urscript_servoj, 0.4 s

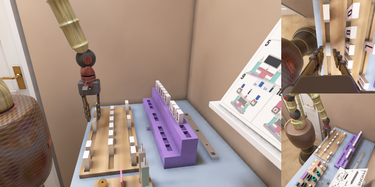R joints -9 4 44 115 0 18 -71, 397 56 892, -1 0 -100, 98 -18 -1, 31. Torso joints 274. Base. Camera 395 -714 1303, 28 88 -38, 95 -31 -2
servoj([-0.1495, 0.0664, 0.7599, 2.0082, 0.0048, 0.3125, -1.2440])
rq_move(195)
set_torso([0.274])
set_base([0.000, 0.000, 0.0000])

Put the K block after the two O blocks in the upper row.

servoj([-0.1516, 0.1155, 0.7983, 1.9810, 0.0041, 0.2450, -1.2413])
rq_move(231)
